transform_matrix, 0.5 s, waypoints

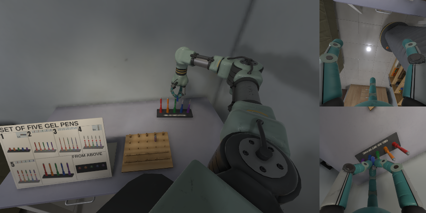R 442 -577 199, 0 0 -100, 97 -25 0, 6, tips 0 -10 146, 11 6 146, -9 5 146. L 359 268 370, 0 1 -100, 0 -100 -1, 142, tips 0 82 147, 71 -41 147, -71 -41 147. Base. Head -45 42. Camera 84 -60 669, 52 -52 -67, -71 -71 0
right matrix: 0.252 0.968 -0.001 0.442 0.968 -0.252 0.002 -0.577 0.002 -0.002 -1.000 0.199; gripper: 0.006; thumb: 0.000 -0.010 0.146; index: 0.011 0.006 0.146; middle: -0.009 0.005 0.146
left matrix: 1.000 -0.004 0.002 0.359 -0.004 -1.000 0.005 0.268 0.002 -0.005 -1.000 0.370; gripper: 0.142; thumb: 0.000 0.082 0.147; index: 0.071 -0.041 0.147; middle: -0.071 -0.041 0.147
base: 0.000 0.000 0.000
head: -0.783 0.734

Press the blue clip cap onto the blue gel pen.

right matrix: 0.703 0.711 0.000 0.443 0.711 -0.703 -0.008 -0.643 -0.006 0.006 -1.000 0.195; gripper: 0.000; thumb: 0.000 0.003 0.139; index: -0.008 -0.004 0.134; middle: 0.009 -0.003 0.135
left matrix: 1.000 -0.004 0.001 0.359 -0.004 -1.000 0.005 0.268 0.001 -0.005 -1.000 0.370
